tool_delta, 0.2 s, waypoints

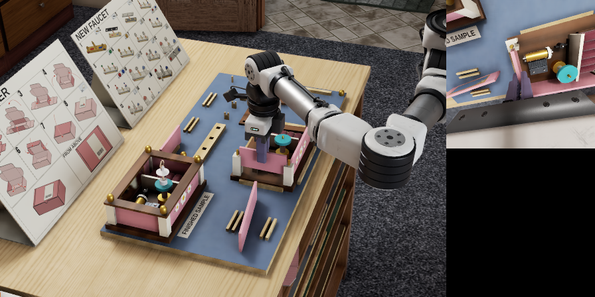R 66 969 1355, 0 100 0, 36 0 93, 4. Base. Camera 1060, -1 57 82, 100 2 0

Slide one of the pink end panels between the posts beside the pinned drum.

R500500515500500500496 B501500500
